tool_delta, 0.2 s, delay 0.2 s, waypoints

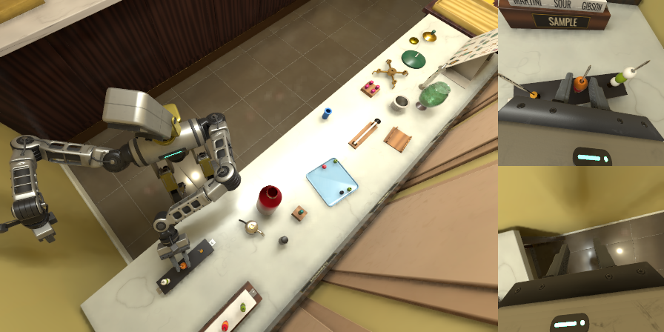R -726 935 95, -30 91 -27, -67 0 74, 45. L -225 1009 -17, 30 62 -73, -92 0 -38, 31. Base. Camera 1905, 3 92 38, 100 -4 0

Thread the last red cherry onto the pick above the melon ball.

R500500500 L492488460500500500495 B500500500
